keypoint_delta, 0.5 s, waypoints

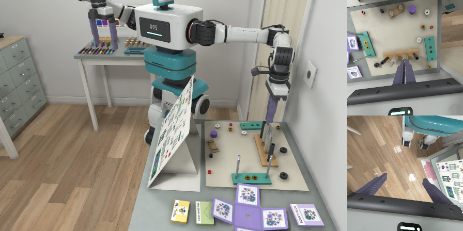R -328 373 1199, 0 100 0, 76 0 -65, 128. L 365 585 857, -1 100 0, 8 0 100, 5. Base. Camera 1539, -2 55 84, 100 3 0

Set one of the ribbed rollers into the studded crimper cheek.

R500500500 L496380492499499495500499504 B500500500
